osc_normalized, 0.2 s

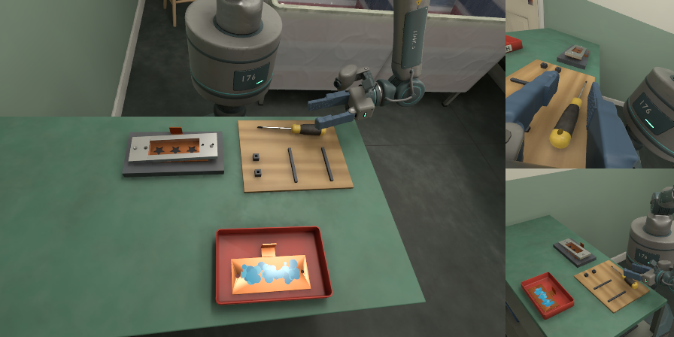R 465 15 96, -35 -90 -26, -93 37 0, 50. Base. Camera 818 -426 604, -41 33 -85, 47 88 11

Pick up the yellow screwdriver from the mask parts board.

[-0.004, 0.009, -0.097, 0.005, -0.003, -0.016, -0.12, 0.000, 0.000, 0.000]
